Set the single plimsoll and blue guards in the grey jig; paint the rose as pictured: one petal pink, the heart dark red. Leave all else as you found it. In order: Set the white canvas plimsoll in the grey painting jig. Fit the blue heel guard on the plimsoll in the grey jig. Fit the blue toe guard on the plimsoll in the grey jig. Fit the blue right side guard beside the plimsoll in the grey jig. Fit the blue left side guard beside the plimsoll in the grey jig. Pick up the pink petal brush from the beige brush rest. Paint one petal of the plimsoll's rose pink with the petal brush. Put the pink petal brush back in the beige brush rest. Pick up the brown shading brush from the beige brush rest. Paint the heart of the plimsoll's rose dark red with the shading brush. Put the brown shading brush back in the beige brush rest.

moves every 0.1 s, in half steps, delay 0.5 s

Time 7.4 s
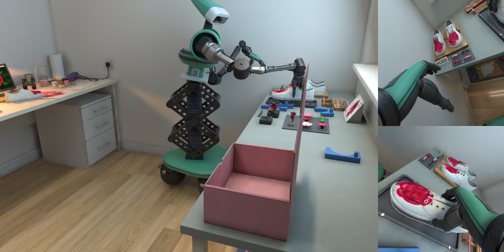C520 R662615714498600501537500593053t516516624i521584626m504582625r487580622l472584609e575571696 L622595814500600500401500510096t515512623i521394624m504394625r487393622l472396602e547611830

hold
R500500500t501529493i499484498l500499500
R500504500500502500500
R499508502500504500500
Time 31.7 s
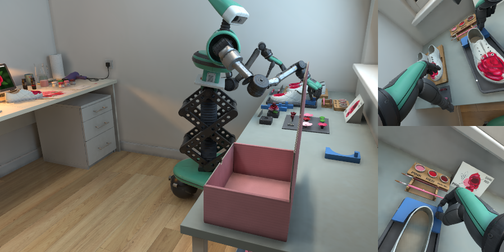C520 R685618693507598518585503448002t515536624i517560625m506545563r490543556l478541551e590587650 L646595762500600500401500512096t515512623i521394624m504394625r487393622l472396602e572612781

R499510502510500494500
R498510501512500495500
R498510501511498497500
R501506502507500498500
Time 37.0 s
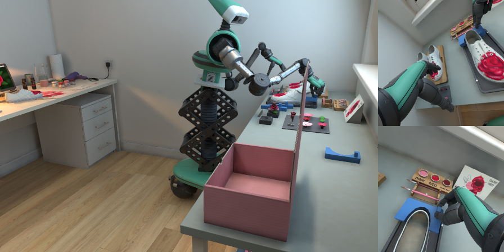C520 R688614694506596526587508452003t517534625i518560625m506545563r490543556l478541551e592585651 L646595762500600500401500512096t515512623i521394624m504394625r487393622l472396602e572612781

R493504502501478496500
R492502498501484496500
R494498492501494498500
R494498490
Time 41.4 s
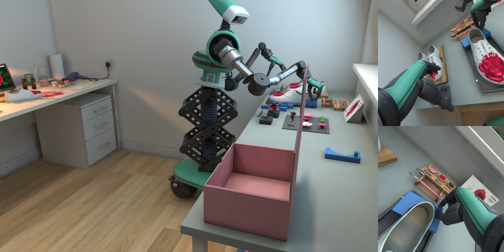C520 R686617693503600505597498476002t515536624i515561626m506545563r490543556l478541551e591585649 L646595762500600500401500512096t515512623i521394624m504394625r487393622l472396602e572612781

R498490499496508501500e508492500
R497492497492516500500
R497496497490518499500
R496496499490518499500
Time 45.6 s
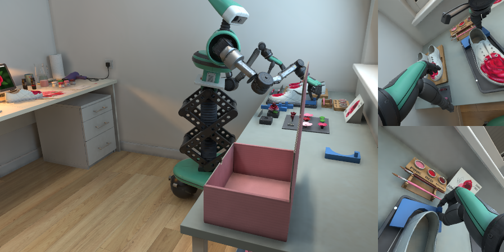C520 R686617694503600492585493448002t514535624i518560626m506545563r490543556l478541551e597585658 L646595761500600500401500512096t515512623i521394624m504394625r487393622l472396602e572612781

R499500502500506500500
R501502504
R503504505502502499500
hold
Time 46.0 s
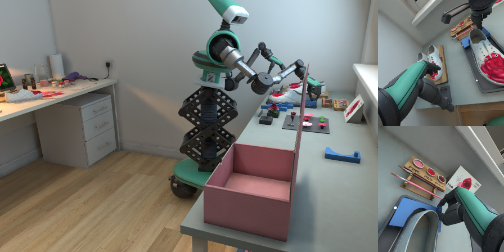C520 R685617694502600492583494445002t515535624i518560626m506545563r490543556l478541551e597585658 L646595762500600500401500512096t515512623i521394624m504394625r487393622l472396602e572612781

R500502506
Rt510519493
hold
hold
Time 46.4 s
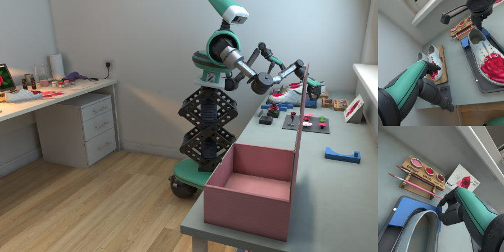C520 R685618694502600492581494442002t515535624i518560626m506545563r490543556l478541551e598586659 L646595762500600500401500512096t515512623i521394624m504394625r487393622l472396602e572612781

R501504502504498499500
R500510500507498498500
R498512499509500496500
R500510500509502496500
R502506501
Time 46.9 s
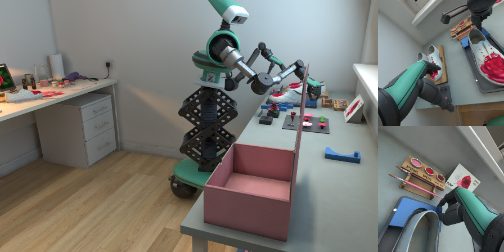C520 R685618694503600493581494441002t515535624i518560626m506545563r490543556l478541551e597586659 L646595761500600500401500512096t515512623i521394624m504394625r487393622l472396602e572612781

R504502501502502501500
R504502501
R506502502500502500500
hold
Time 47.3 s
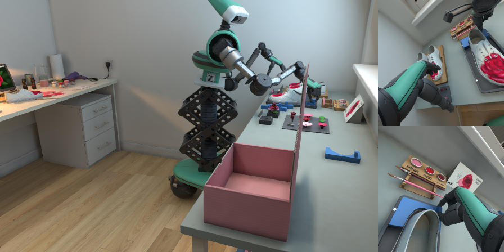C520 R685620693505600498581495441002t515535624i518560626m506545563r490543556l478541551e596587657 L646595762500600500401500512096t515512623i521394624m504394625r487393622l472396602e572612781

hold
hold
R500500500
hold
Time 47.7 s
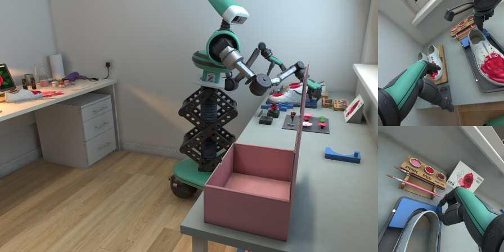C520 R686620693505600500580496440002t515535624i518560625m506545563r490543556l478541551e595587657 L646595762500600500401500512096t515512623i521394624m504394625r487393622l472396602e572612781

hold
hold
R500500500i500482493
hold
hold
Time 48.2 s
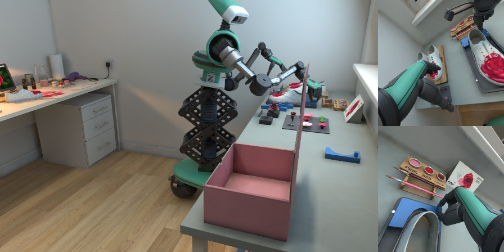C520 R686620692505600500580496440003t515535624i518560625m506545563r490543556l478541551e595587657 L646595762500600500401500512096t515512623i521394624m504394625r487393622l472396602e572612781

Ri502484494
hold
Rt505511497i501492497
Rt499500500i500499500
Rt500499500i500501500
Rt501499500i500502500
Rt501499500i500502500
Rt501498500i500503500
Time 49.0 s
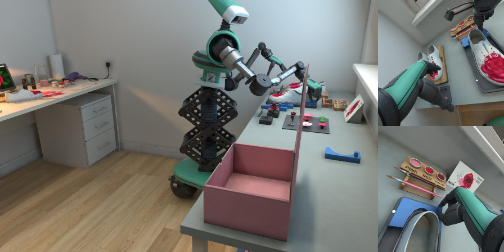C520 R686620693505600500580496440003t515534624i516560625m506545563r490543556l478541551e595587657 L646595762500600500401500512096t515512623i521394624m504394625r487393622l472396602e572612781

Rt501494500i499505500m500499504r500498504l500499501
Rt501495500r500499503l501498505
Rt500497500i499502500m500499508r500498507l500499504
Rl500499503
R499488502r500500504l500500502
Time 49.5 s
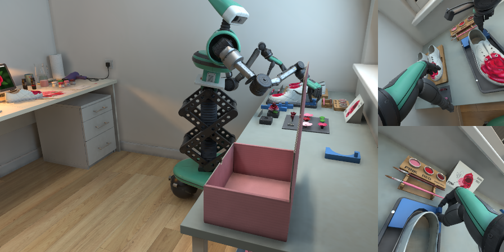C520 R686620692505600500580496440007t514532625i516562625m506545563r490543556l478541551e595587657 L646595762500600500401500512096t515512623i521394624m504394625r487393622l472396602e572612781

R499468502m500501503r500500502
R491446504500494500500m500500502r500500502l501500502
R472430505500482500500m500500502
R448428509500466500500m500500502r500500502l500500502
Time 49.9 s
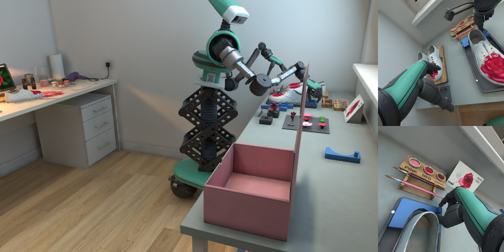C520 R686620692505600500580496440013t515527625i515567625m506543567r490542560l479540555e595587657 L646595762500600500401500512096t515512623i521394624m504394625r487393622l472396602e572612781

R421440516499452502500r500499501l500500502
R411458524499442502500e450490437
R416476528499438502500e449488441
R428488529499438504500e452486448
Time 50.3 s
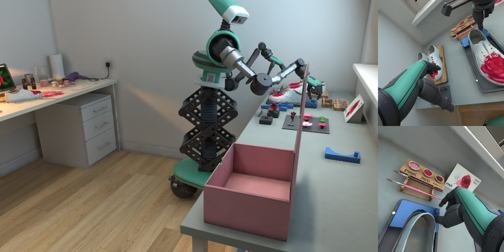C520 R685614693505600500581496441013t515527625i515567625m507543572r490541564l478540557e596586657 L646595762500600500401500512096t515512623i521394624m504394625r487393622l472396602e572612781

R437494529499438504500
R441498528499436502500
R443504528499436502500
R444506531499438502500
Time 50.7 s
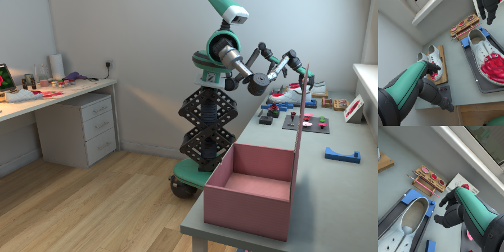C520 R671602696505600501595496469013t515527625i515566625m507543574r490540566l478539559e589584646 L646595762500600500401500512096t515512623i521394624m504394625r487393622l472396602e572612781

R446508533499438502500
R448510534499438502500
R445512537499438502500
R439518542499438502500
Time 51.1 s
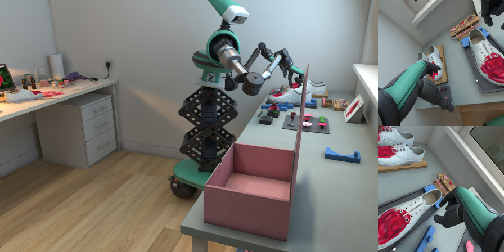C520 R657600702503600501599497514013t515527625i515566625m507543574r490540566l478540559e579581636 L646595762500600500401500512096t515512623i521394624m504394625r487393622l472396602e572612781

R433526551499438502500
R429536558499442502500
R427548564499452502500
R443558551500464500500
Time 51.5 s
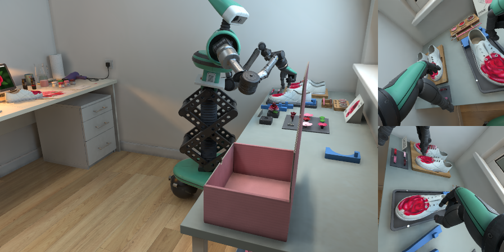C520 R646601709502600501583498556013t515527625i515566625m507543574r490540566l478540559e574578632 L646595762500600500401500512096t515512623i521394624m504394625r487393622l472396602e572612781

R468564529500480500500
R489558510500492500500
R497544503
R500526500
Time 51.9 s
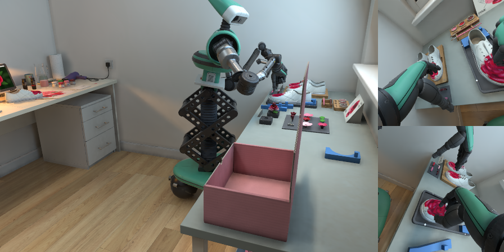C520 R632607719500600501551499586013t515527625i515566625m507543574r490540566l478540559e573580632 L646595762500600500401500512096t515512623i521394624m504394625r487393622l472396602e572612781

R500510500
hold
hold
R511502499
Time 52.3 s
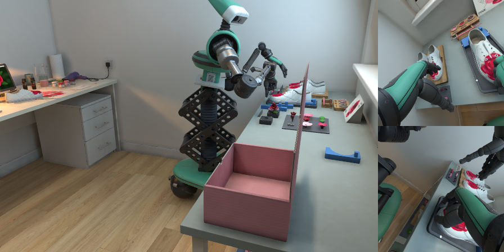C520 R624619726500600500535500594013t515527625i515566625m507543574r490540566l478540559e571584634 L646595762500600500401500512096t515512623i521394624m504394625r487393622l472396602e572612781

R519504499499502502500
R519502499
R517500498500502500500
R517500498t499501499
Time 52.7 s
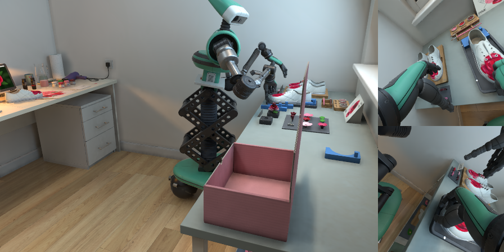C520 R624623726500600500535500594013t515527625i515566625m507543574r490540566l478540559e570585635 L646595762500600500401500512096t515512623i521394624m504394625r487393622l472396602e572612781

R517500498501502498500
R515500500
R513500499500502500500
R510500501
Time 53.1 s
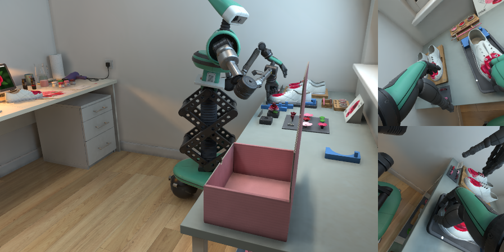C520 R627623726499600500536500593013t515527625i515566625m507543574r490540566l478540559e571586636 L646595762500600500401500512096t515512623i521394624m504394625r487393622l472396602e572612781

R510500501t497501500
R506500500
Rt497502500
hold
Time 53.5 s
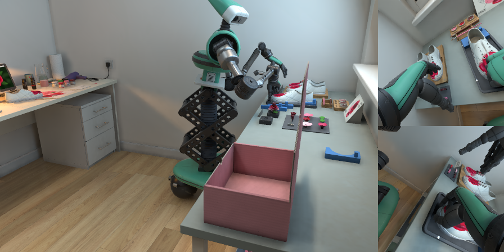C520 R630623726500600500537500593013t516527624i515566625m507543574r490540566l478540559e572586637 L646595762500600500401500512096t515512623i521394624m504394625r487393622l472396602e572612781

Rt497501500
R500496500
R493482502500502500500t497500500i501500500
R487462503500504500500
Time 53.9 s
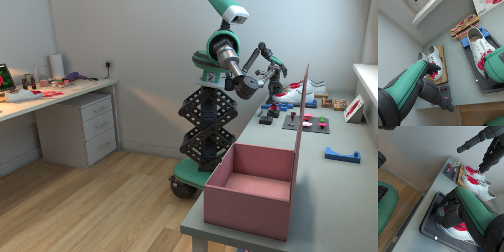C520 R631623726500600500538500593013t516527624i515567625m507543574r490540566l478540559e573586637 L646595762500600500401500512096t515512623i521394624m504394625r487393622l472396602e572612781

R490436491500510500500t499499500
R501418473500518500500t501499500i499500500
R513416443500526500500t502499500i499500500
R518424416499534502500
R519442395499544502500
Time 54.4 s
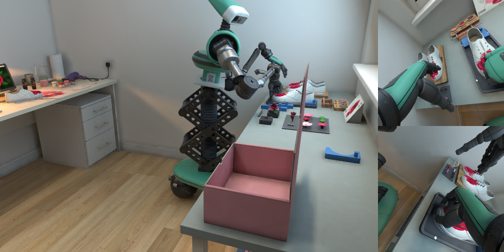C520 R631621726500600500539500592012t513528624i515567625m507543574r490540566l478540559e573586637 L646595762500600500401500512096t515512623i521394624m504394625r487393622l472396602e572612781

R519458387500550500500
R515470388500556500500
R510480391500560500500
R506488400499560502500
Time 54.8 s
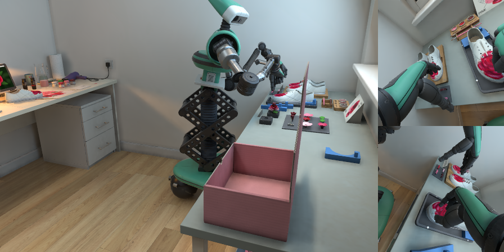C520 R632604718500600500552499585013t514527624i515567626m507543574r490540566l478540559e573580632 L646595762500600500401500512096t515512623i521394624m504394625r487393622l472396602e572612781

R504492408498560501500
R500496413498560499500
R497498418500562500500
R494498420500562500500e464410503
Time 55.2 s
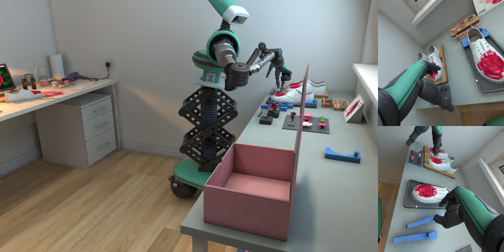C520 R636596694500600501580499560013t515527624i515567626m507543574r490540566l478540559e560566621 L646595762500600500401500512096t515512623i521394624m504394625r487393622l472396602e572612781

R490498421500562500500
R487500422500562500500
R483502423499560502500
R479502424499560502500
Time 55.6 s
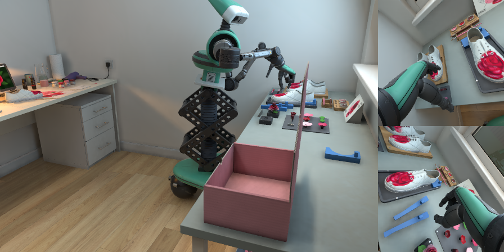C520 R636594675500600500598500520013t515527624i515567626m507543574r490540566l478540559e547545616 L646595762500600500401500512096t515512623i521394624m504394625r487393622l472396602e572612781

R473502423498562499500
R467504423498562499500
R461504421499562502500
R449504420499562502500
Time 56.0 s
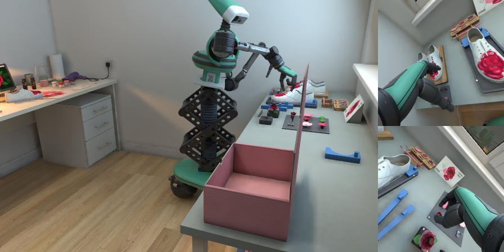C520 R634594658501600501597500475013t515527624i515567626m507543574r490540566l478540559e540528617 L646595762500600500401500512096t515512623i521394624m504394625r487393622l472396602e572612781

R437504419499560502500
R422502419498558501500
R409500422500556500500
R399498428500550500500
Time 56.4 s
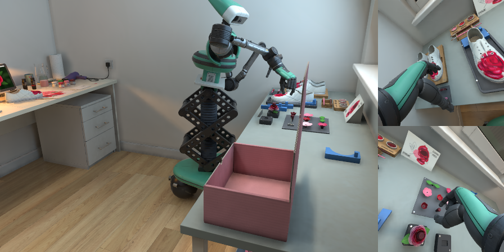C520 R628595642501600500576500435013t515527624i515567626m507543574r490540566l478540559e536520620 L646595762500600500401500512096t515512623i521394624m504394625r487393622l472396602e572612781

R398494434499542502500
R410492441499532502500
R427490446499524502500
R450490454499516502500e467494524
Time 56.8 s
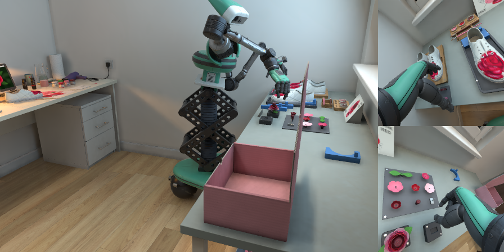C520 R614596624500600500542500409013t515527624i515567626m507543574r490540566l478540559e530511625 L646595762500600500401500512096t515512623i521394624m504394625r487393622l472396602e572612781

R470490463499510502500e471512509
R487494478e484514500
R498498493500502500500
hold
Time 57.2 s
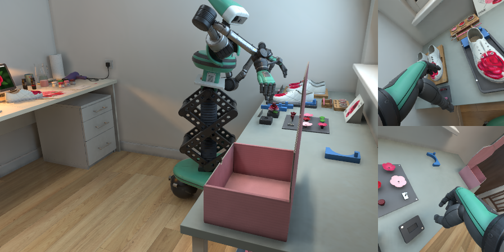C520 R594595611501600500515500401013t515527624i515567626m507543574r490540566l478540559e519501635 L646595762500600500401500512096t515512623i521394624m504394625r487393622l472396602e572612781

hold
R500500500
hold
B500498499
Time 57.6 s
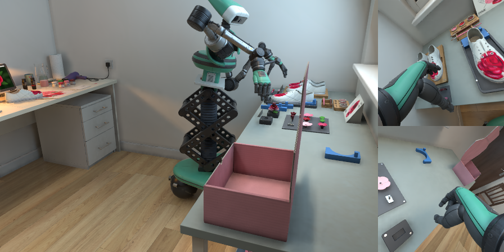C520 R588593604500600500508500400013t515527624i515567626m507543574r490540566l478540559e513501639 L646595762500600500401500512096t515512623i521394624m504394625r487393622l472396602e572612781

B499494494
B498487488
B496480481
R497502495 B495473475
B493467469
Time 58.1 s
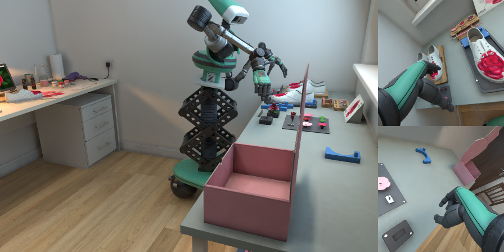C520 R588593604500600500508500400013t515527624i515567626m507543574r490540566l478540559e513501639 L646595762500600500401500512096t515512623i521394624m504394625r487393622l472396602e572612781

B492462464
B491458460
B491454456
B490451453
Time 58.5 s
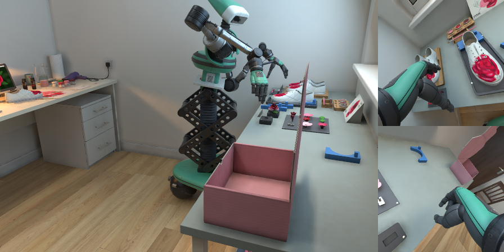C520 R583593598500600500505500400013t515527624i515567626m507543574r490540566l478540559e508501635 L645595754500600500401500515096t515512623i521394624m504394625r487393622l472396602e572612775

B489449451
B489449451
B489449451
B489449451
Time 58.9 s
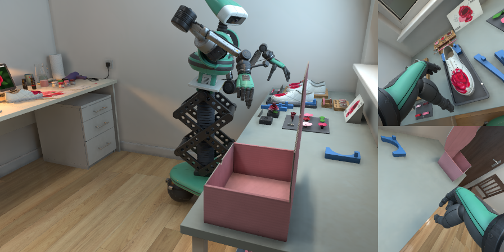C520 R562593580500600500495500400013t515527624i515567626m507543574r490540566l478540559e491501624 L640595728500600500403500525096t515512623i521394624m504394625r487393622l472396602e570612757

B489451453
B490454456
B492458460
B493462464
